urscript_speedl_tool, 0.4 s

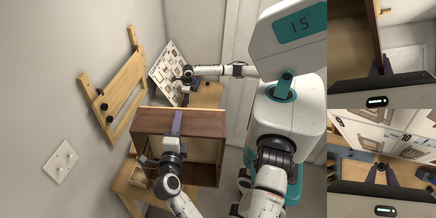R 46 987 1041, -7 100 3, 29 -1 96, 29. L -7 546 504, 18 0 98, 0 -100 0, 12. Base. Camera 1040, -8 70 71, 99 11 0

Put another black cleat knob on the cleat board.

speedl(in_tool([0.046, -0.121, -0.172, -0.16, 0.63, -0.76]), a=5) # right
rq_move(255) # right
speedl(in_tool([0.000, 0.000, 0.000, 0.00, 0.00, 0.00]), a=5) # left
rq_move(255) # left
set_base([0.000, 0.000, 0.000])
